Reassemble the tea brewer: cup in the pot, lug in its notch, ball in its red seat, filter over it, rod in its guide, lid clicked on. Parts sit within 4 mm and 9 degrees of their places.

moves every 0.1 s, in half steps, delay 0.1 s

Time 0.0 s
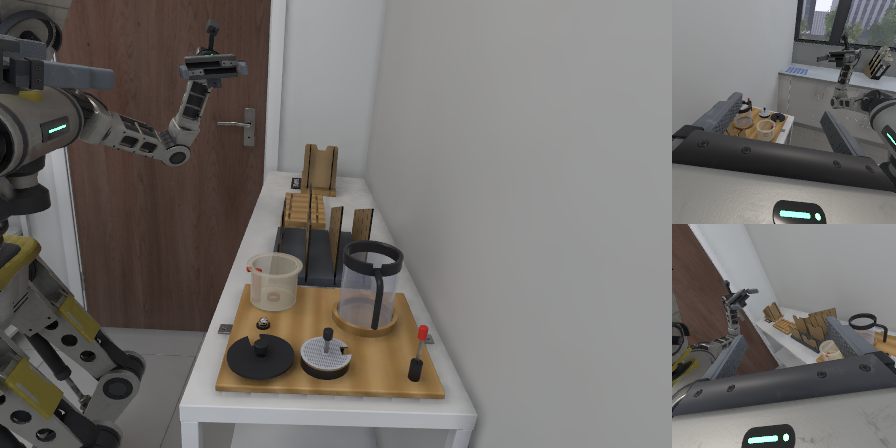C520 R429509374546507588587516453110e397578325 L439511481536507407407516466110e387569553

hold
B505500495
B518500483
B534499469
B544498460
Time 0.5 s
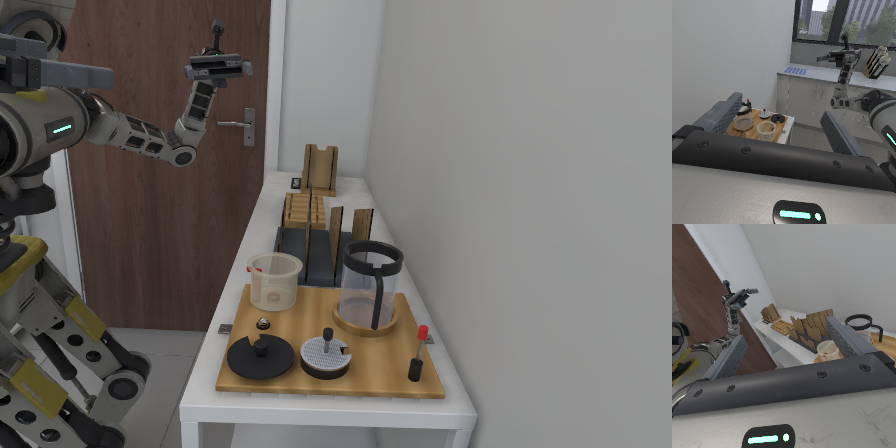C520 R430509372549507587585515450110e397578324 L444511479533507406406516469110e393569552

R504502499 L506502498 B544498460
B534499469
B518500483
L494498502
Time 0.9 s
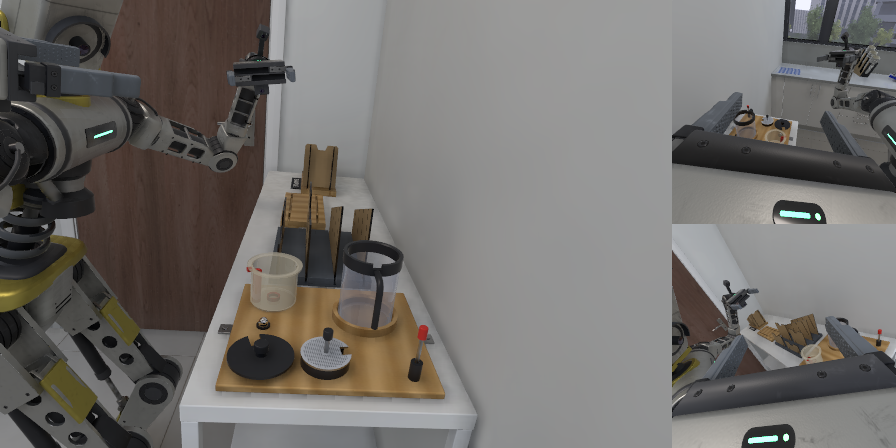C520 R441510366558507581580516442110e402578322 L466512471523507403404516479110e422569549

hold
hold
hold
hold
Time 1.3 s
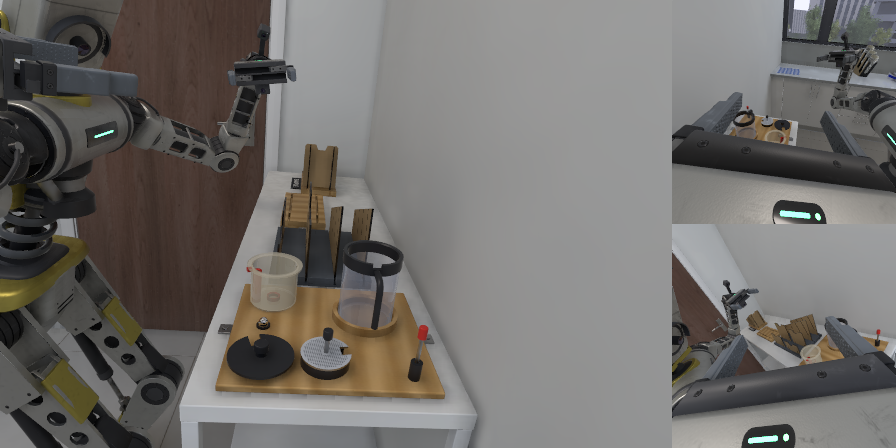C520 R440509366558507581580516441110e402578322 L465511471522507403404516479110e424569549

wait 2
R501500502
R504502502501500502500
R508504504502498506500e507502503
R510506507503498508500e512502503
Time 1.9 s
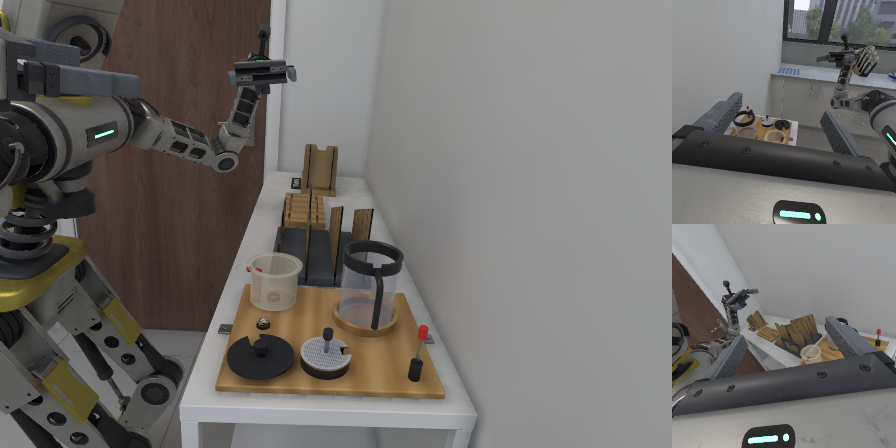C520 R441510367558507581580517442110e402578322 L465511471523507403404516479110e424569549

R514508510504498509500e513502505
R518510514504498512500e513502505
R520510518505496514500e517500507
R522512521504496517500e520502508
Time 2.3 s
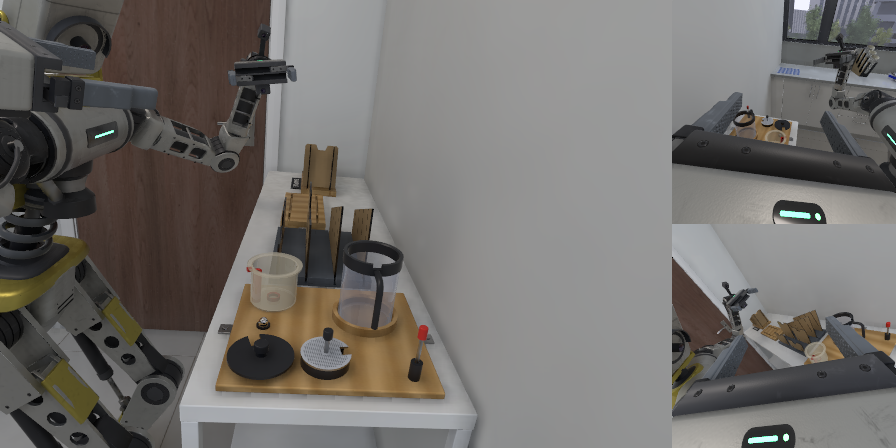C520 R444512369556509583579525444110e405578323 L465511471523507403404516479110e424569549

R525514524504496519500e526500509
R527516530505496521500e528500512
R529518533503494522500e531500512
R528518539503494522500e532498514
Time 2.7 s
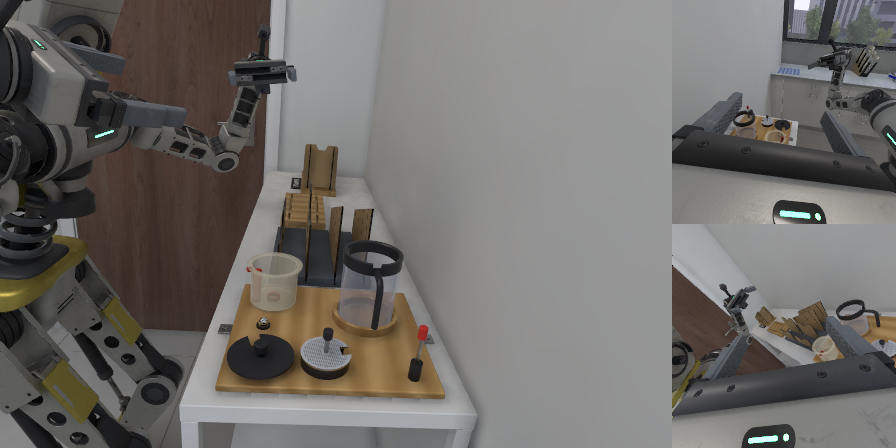C520 R450515375551514585576538448110e410578325 L465511471523507403404516479110e424569549

R529518543503494525500e535498514
R528520549501494526500e539494517
R527522555499494526500e540492518
R524522561497496527500e541490520
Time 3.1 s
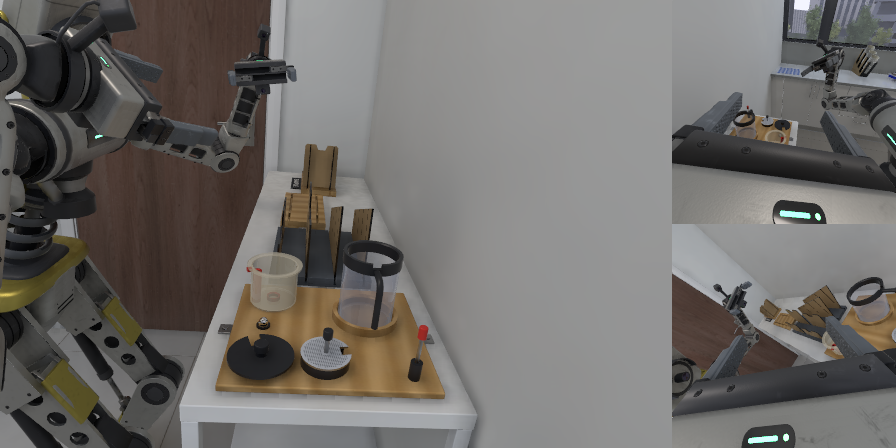C520 R456519385543522587570553452110e418578328 L465511471523507403404516479110e424569549

R522524565495496528500e542486521
R519526568493496527500e542484521
R516526570490498527500e545480522
R511528573490498527500e545478525
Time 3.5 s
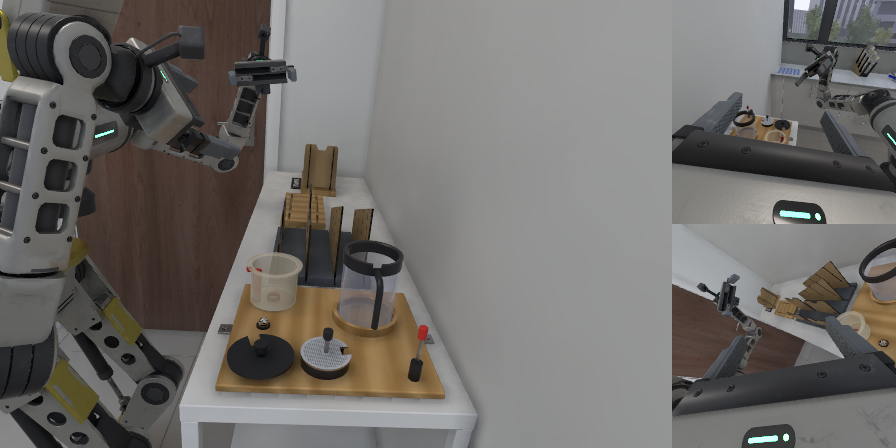C520 R461524399535534587560564451110e427575332 L465511471523507403404516479110e424569549

R507530576487500527500e545474525
R505534575483502524500e543470526
R501536573481502521500
R497540571480504520500
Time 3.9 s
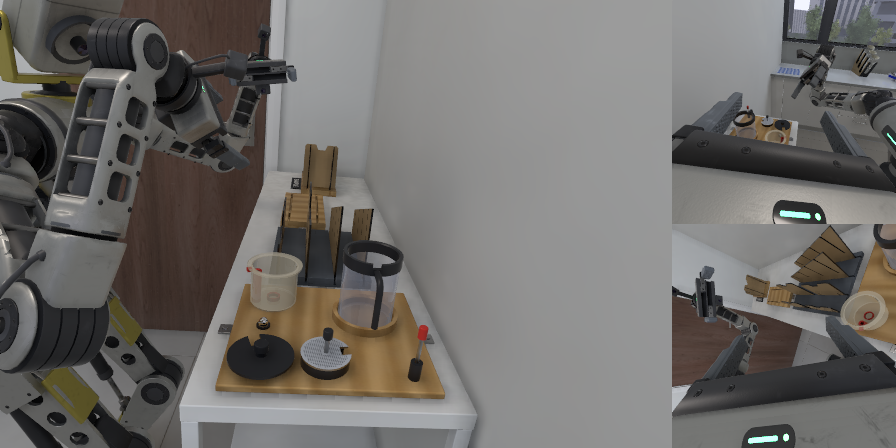C520 R462531415527549583546568444110e436569338 L465511471523507403404516479110e424569549

R494544568476508517500e540460528
R494546563474510516500e537452528
R493546556475512513500e533452526
R493550549474514509500e530452528
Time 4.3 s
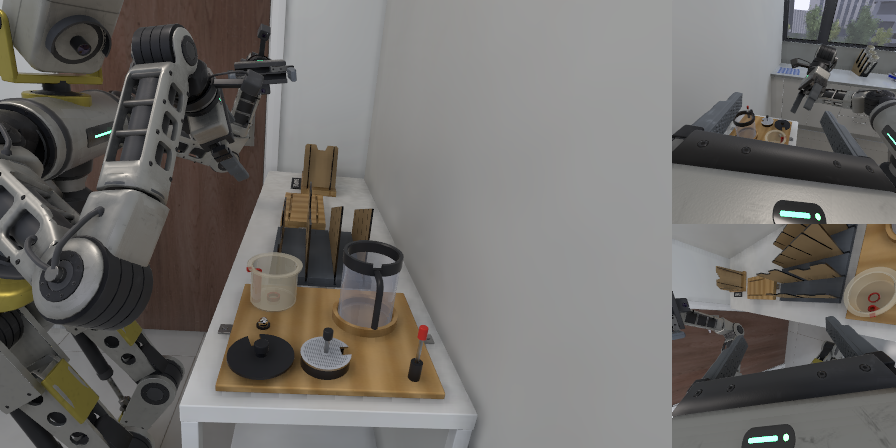C520 R461541430524567570534562429110e445561344 L465511471523507403404516479110e424569549

R493552542472514505500e527448527
R494554533472516503500e523450525
R499554526473520500500e521452527
R502554516473520497500e516446523
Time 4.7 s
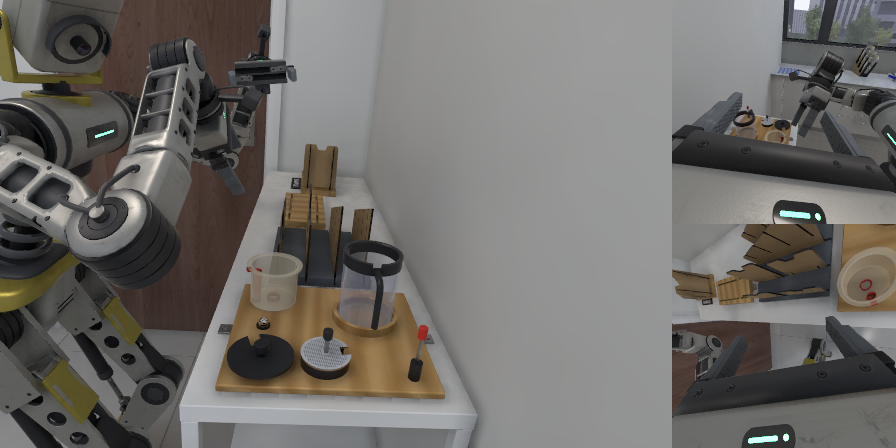C520 R460552438529580552523547415110e451550350 L465511471522507403404516479110e424569549

R506552508474520494500e512444521
R510550500474522491500e511446522
R513546493477522489500e507452524
R515542487479522488500e504452519
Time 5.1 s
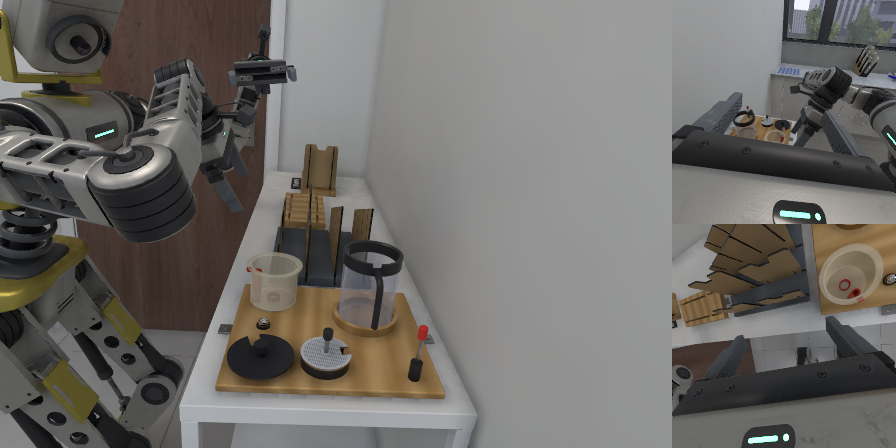C520 R462563440540587530510529405110e454538355 L465511471522507403404516479110e424569549

R518538480480522485500e501450519
R521532475481522484500e500454520
R523528471481520484500e498458518
R524522468484520484500e496456515
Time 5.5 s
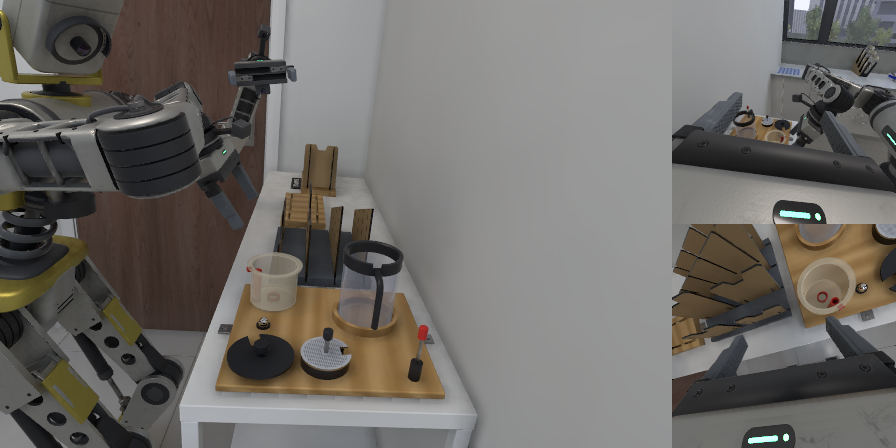C520 R466571435553584510496514401110e455528359 L465511471522507403404516479110e424569549

R524518468486518483500e495460513
R524514468487516482500e493462515
R523510467488516484500e492464513
R521506468490514485500e493468510
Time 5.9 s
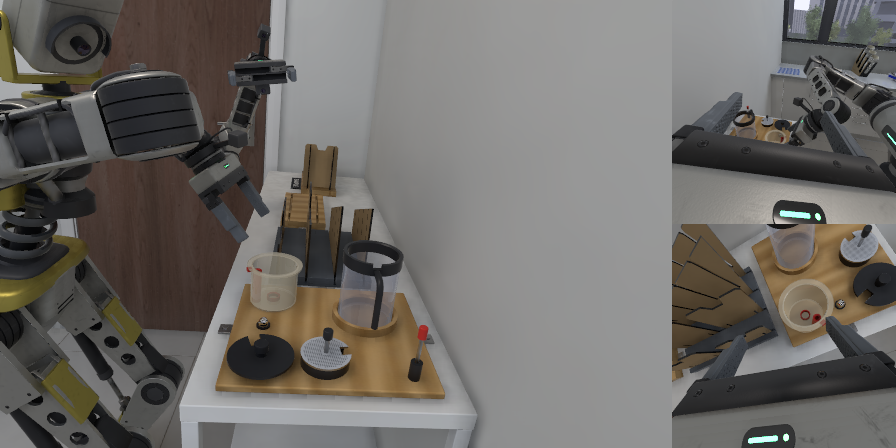C520 R471575428563577494484505401110e454520362 L465511471523507403404516479110e424569549

R521504470492512486500e493474507
R519502472493512487500e493478507
R515500477495510489500e493480507
R512500479494508492500e495484506
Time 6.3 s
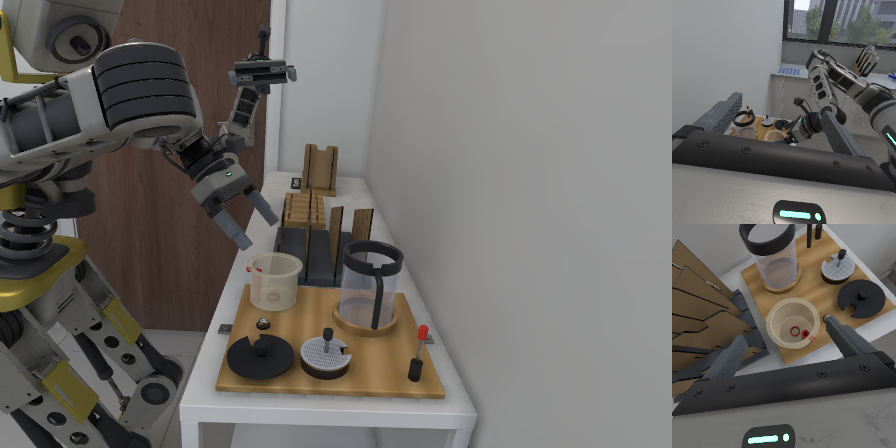C520 R476575422569570483475501403110e452514364 L465511471523507403404516479110e424569549

R510498483495506493500e496488505
R506498488498504494500e497490502
R505500494499502496500
R502500499499500498500
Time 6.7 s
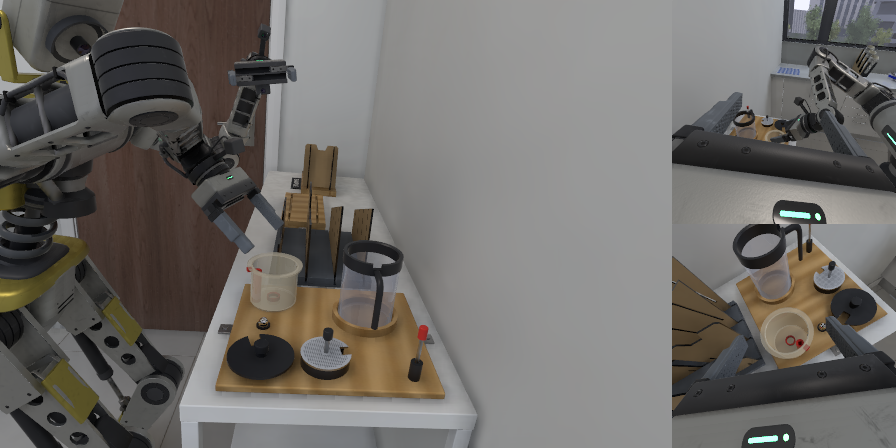C520 R477575419572566479471500404110e451511365 L465511471522507403404516479110e424569549

hold
hold
R504508499
R510518497
R518530497
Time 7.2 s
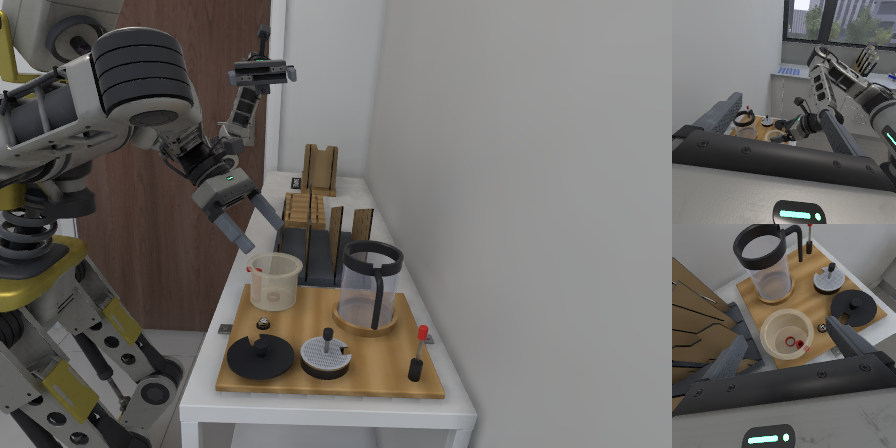C520 R478576418572565478471500404110e451511365 L465511471522507403404516479110e424569549

R522538497
R522538497
R518530497
R510520497
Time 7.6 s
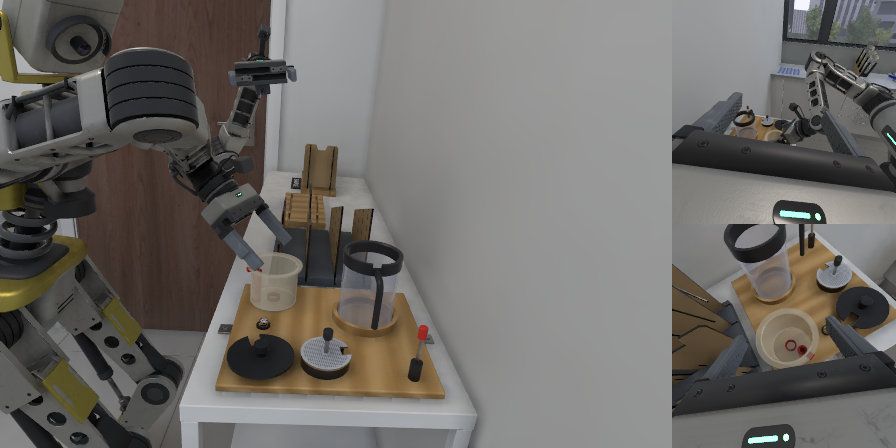C520 R482583418572566478471500404110e453516365 L465511471523507403404516479110e424569549

R506512498
hold
hold
R500500500500500500483
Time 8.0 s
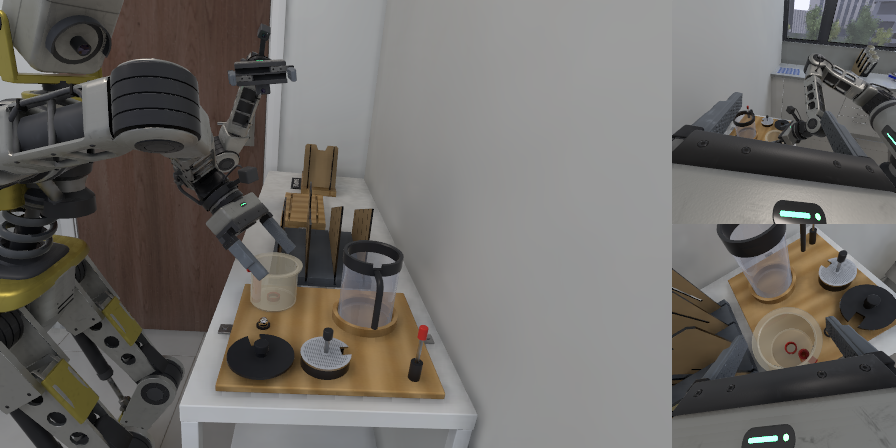C520 R484586417572566478471500404110e454518365 L465511471523507403404516479110e424569549

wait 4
R500500500500500500495
hold
hold
R500488500
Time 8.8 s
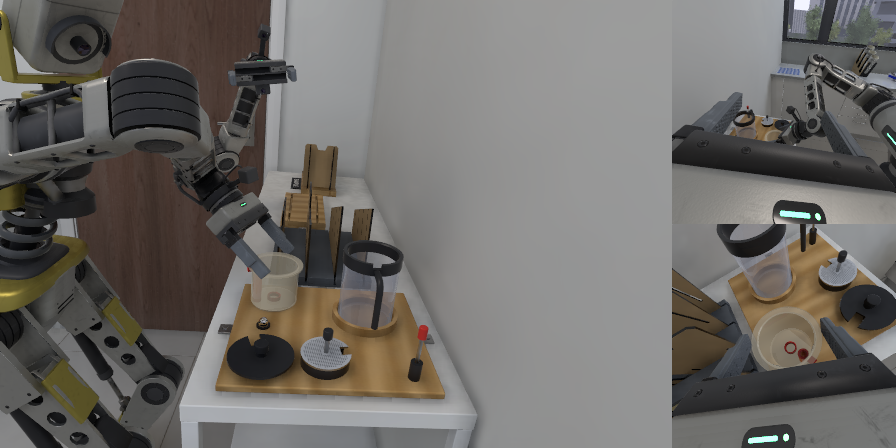C520 R484586417572565478471500404096e454518365 L465511471523507403404516479110e424569549

R500474500500498500500e489476495
R501456502500492500500e482468478
R503444500500482500500e473468463
R507438500500474500500
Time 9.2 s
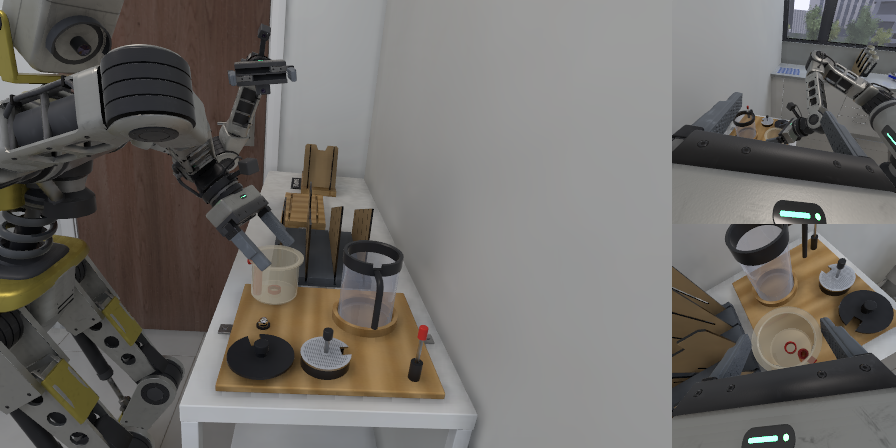C520 R484581417573566480474500403096e452514364 L465511471522507403404516479110e424569549

R510438500500466500500
R514440500500464500500
R516440498500464500500
R523442498500464500500e451494434
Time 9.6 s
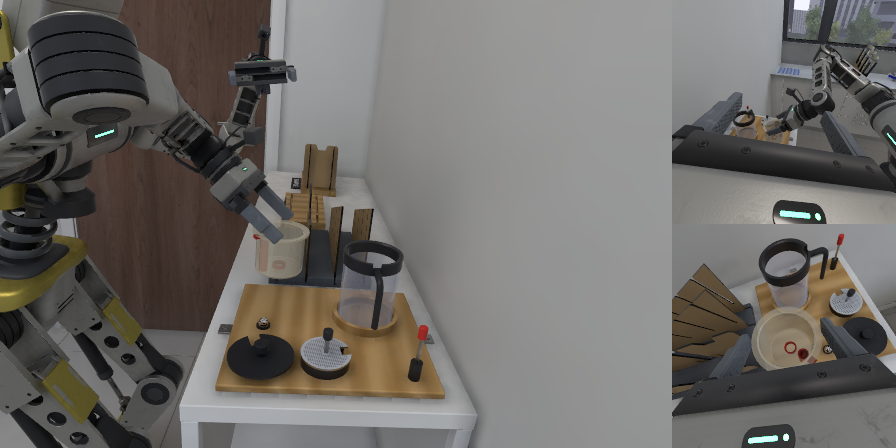C520 R486568417575566497497500400096e444509350 L465511471522507403404516479110e424569549

R528444497500462500500
R534448496500462500500
R540454494500464500500
R545460495499464498500
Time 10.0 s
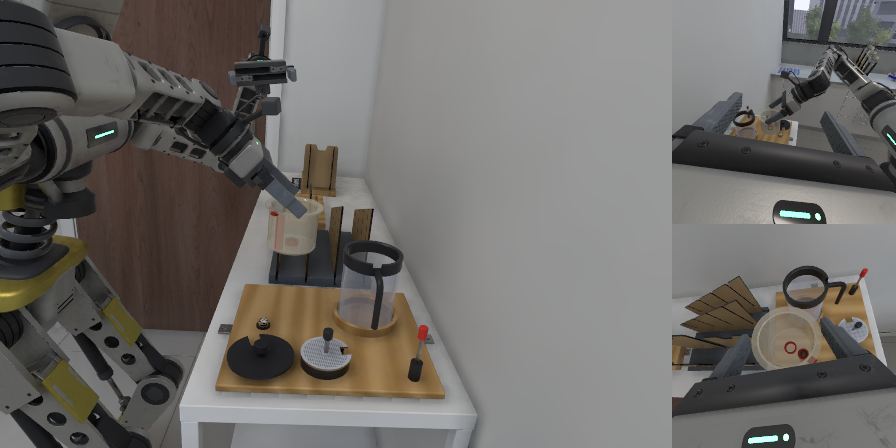C520 R492556417573566518524500403096e434510338 L465511471522507403404516479110e424569549

R550466494499462498500
R555476490500462500500
R559482490500464500500
R560488491499464498500
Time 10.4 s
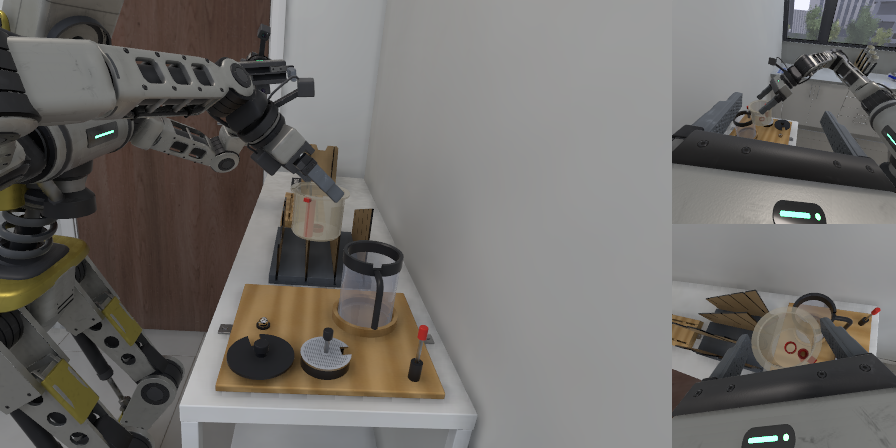C520 R502549415565566537549500413096e431514332 L465511471523507403404516479110e424569549

R559494493500462497500
R557500491500464497500
R556506489499466498500
R551508493499474498500
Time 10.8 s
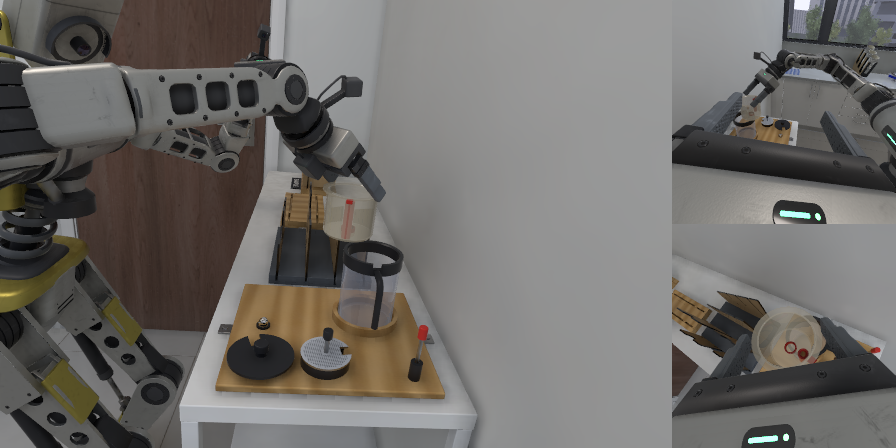C520 R515547413553566554571501429096e435520333 L465511471523507403404516479110e424569549

R543508494500484500500e526512523
R529506496500492500500e517504517
R517504496
R506506498
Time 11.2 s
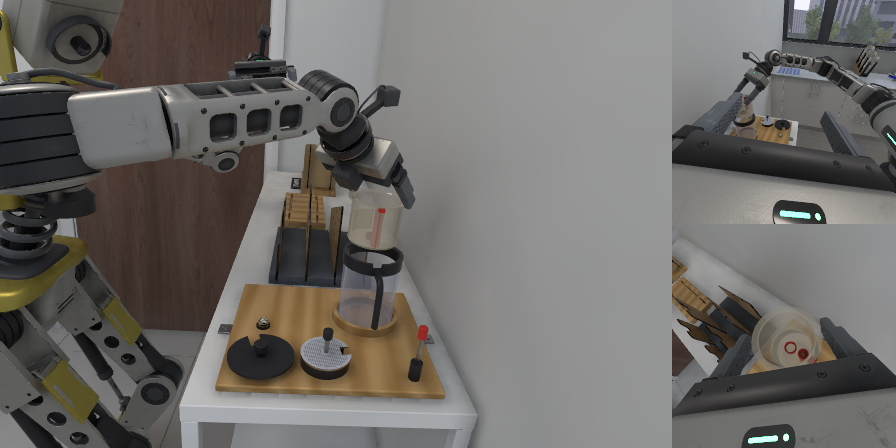C520 R524549412545566560580501440096e441523338 L465511471523507403404516479110e424569549

R502508499
R500506500
R500504500
hold
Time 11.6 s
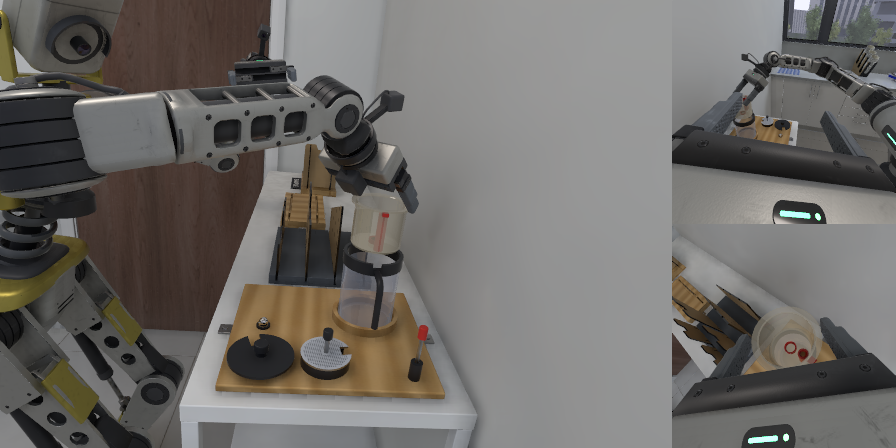C520 R525550411545566560580500440096e441524338 L465511471523507403404516479110e424569549

hold
hold
R497504500500496497500
R497512500500494497500
R499522498
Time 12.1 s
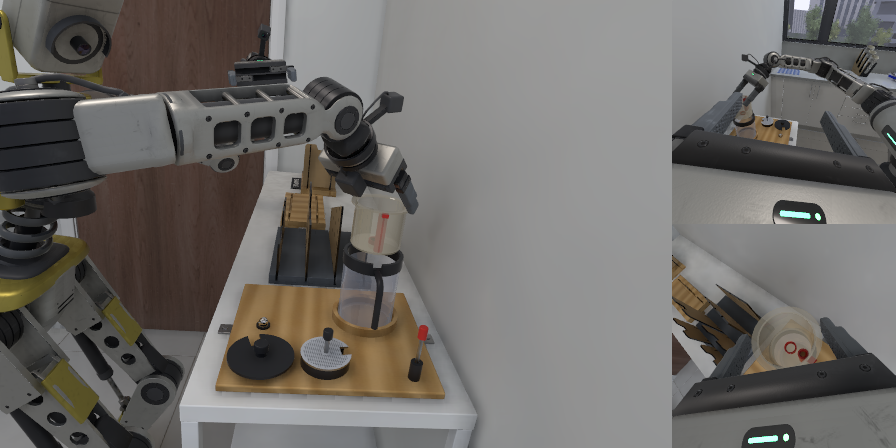C520 R525551411545565561580500441096e441524338 L465511471523507403404516479110e424569549

R500530500
R500542500
R499550498
R499554498
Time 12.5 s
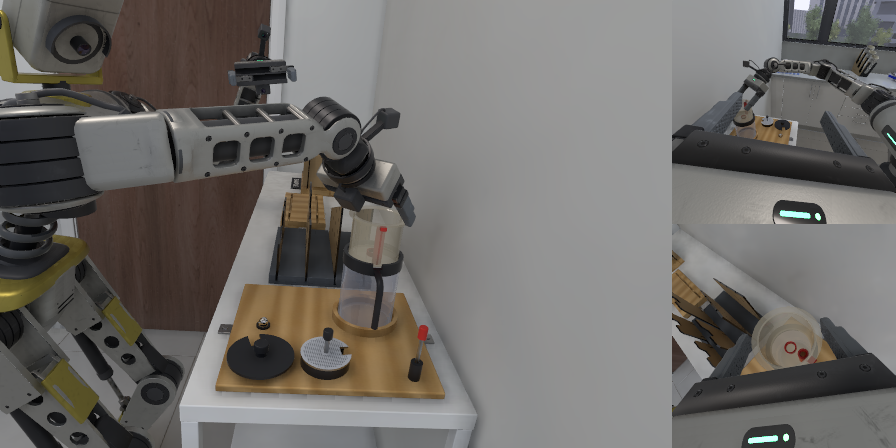C520 R525557411544565562581499442096e441527337 L465511471522507403404516479110e424569549

R500552500
R500544500
R500534500
R500520500
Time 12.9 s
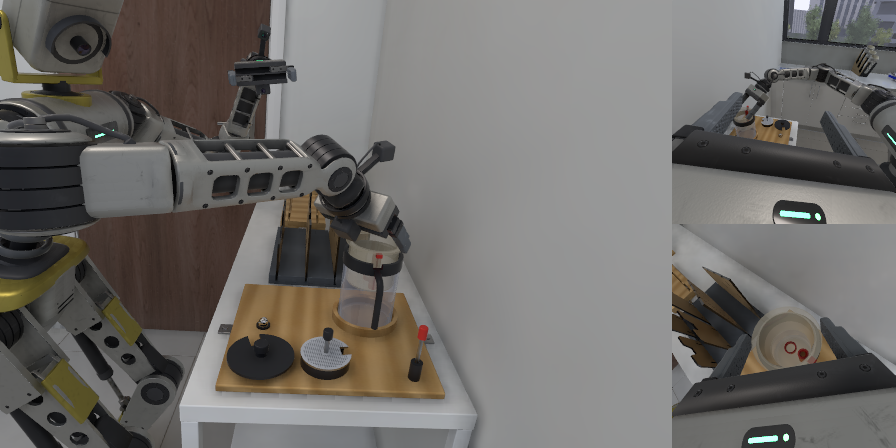C520 R525568411544565562581500442096e441532336 L465511471522507403404516479110e424569549

R500510500
R500504500
hold
hold
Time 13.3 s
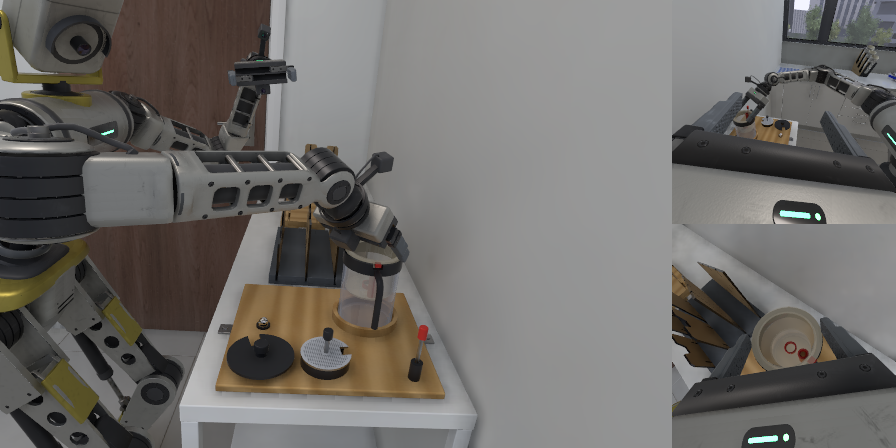C520 R525571411544565562581500442096e441533336 L465511471523507403404516479110e424569549

R500500500500500500514
hold
hold
hold
R498494497
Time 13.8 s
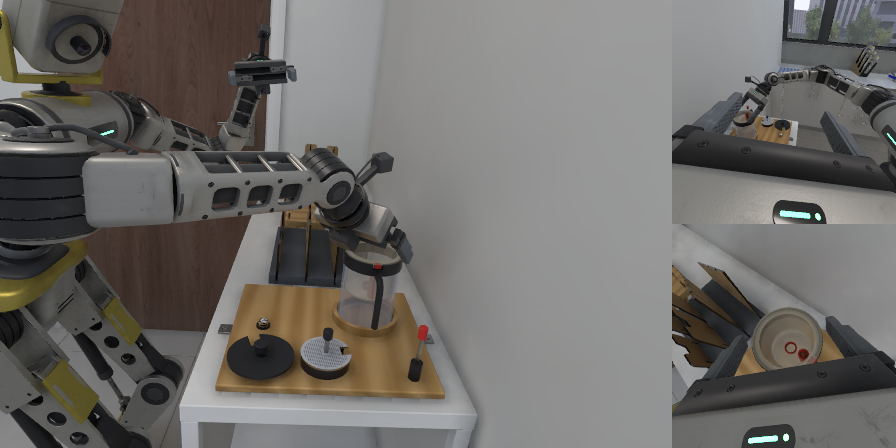C520 R525571411544565562581500442110e441533336 L465511471523507403404516479110e424569549

R495484493
R482478486
R465480476
R445492468500500500460e451490456
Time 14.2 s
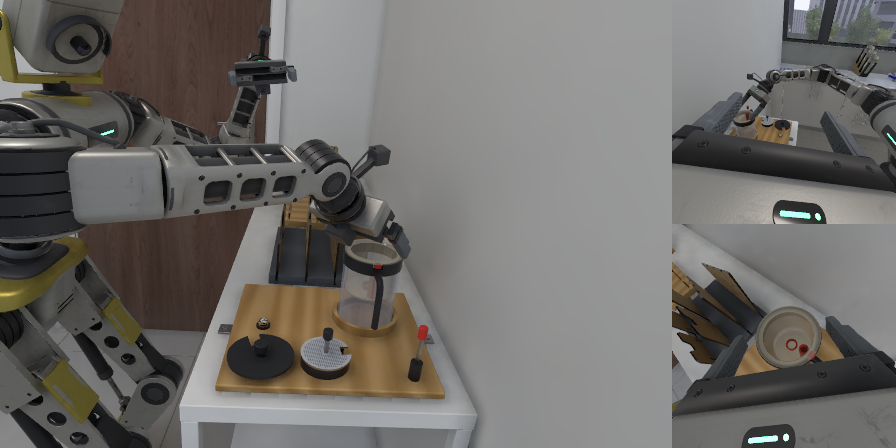C520 R522568409545565562581500442110e440532334 L465511471522507403404516479110e424569549

R424508463500500500460
R412524462500500500471
R407536463498500501500
R408542465
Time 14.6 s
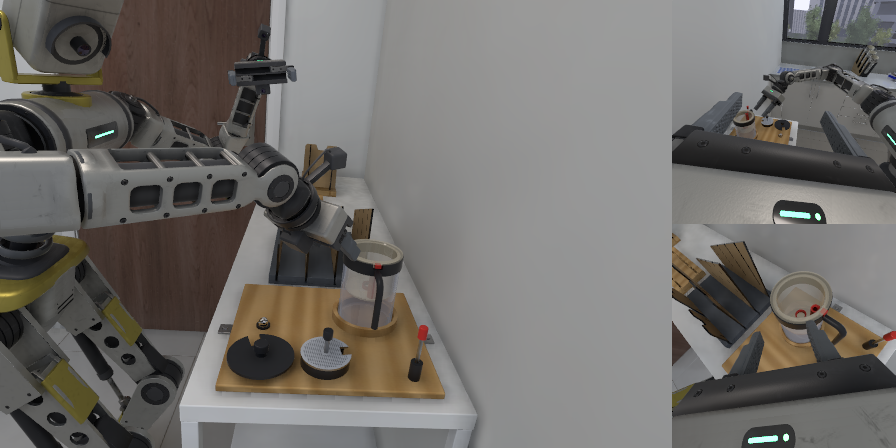C520 R506571401545565561581499441060e427533324 L465511471522507403404516479110e424569549

R408548467500500503500
R413554471498500504500
R419558477
R434556483
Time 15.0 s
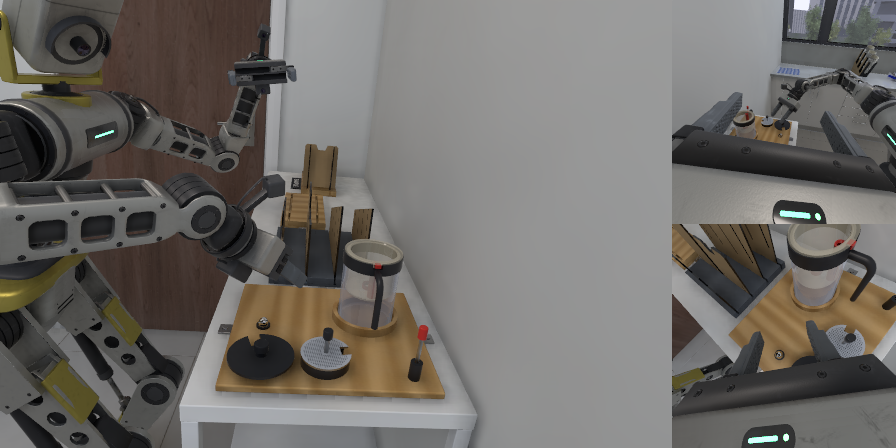C520 R487581395544566560581499441060e410538315 L465511471522507403404516479110e424569549

R455550493
R477536499498500501500
R494522502
R500510503
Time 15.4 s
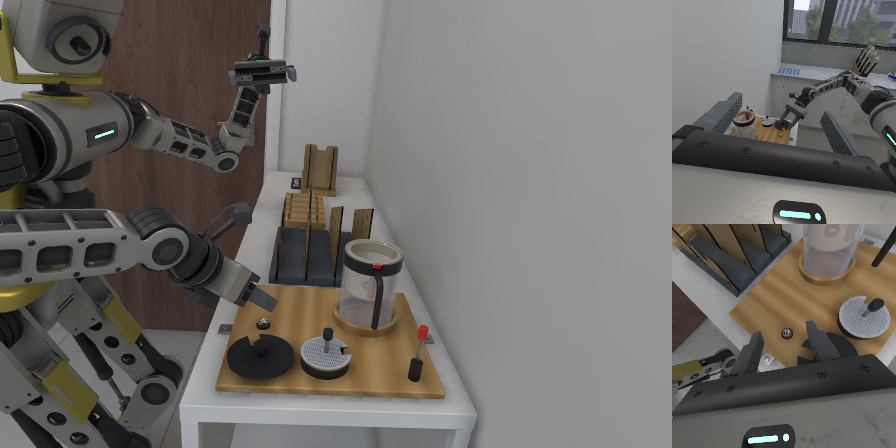C520 R478590393544567560581499441060e401542312 L465511471522507403404516479110e424569549

R501504502
R500502500
hold
hold
R502508503
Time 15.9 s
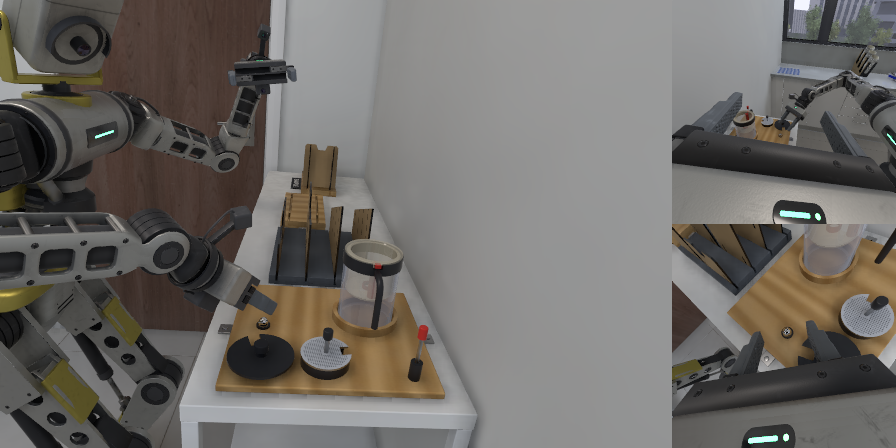C520 R478591394544567560581500441060e402542312 L465511471522507403404516479110e424569549

R506518508500502500474
R509530516
R513538518
R512538516
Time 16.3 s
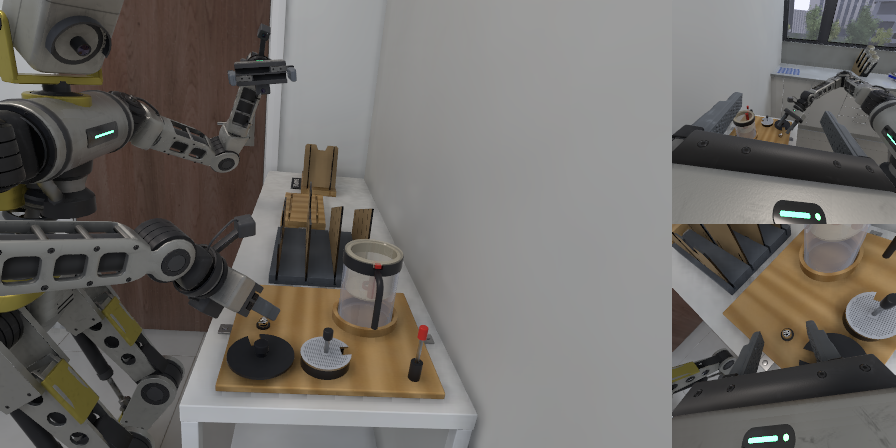C520 R480596396544567560580500440060e405542313 L465511471523507403404516479110e424569549

R510530515e531498510
R507520510e521496505
R503510505e512498503
R501506502
